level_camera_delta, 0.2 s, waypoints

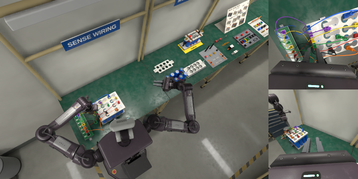R 254 1188 616, -91 34 24, 25 0 97, 18. L -255 1342 412, 11 99 10, 98 -13 17, 19. Base. Camera 1560, 6 91 42, 100 -7 0

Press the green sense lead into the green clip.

R500500500500500500500 L506496506491473506500 B500500500
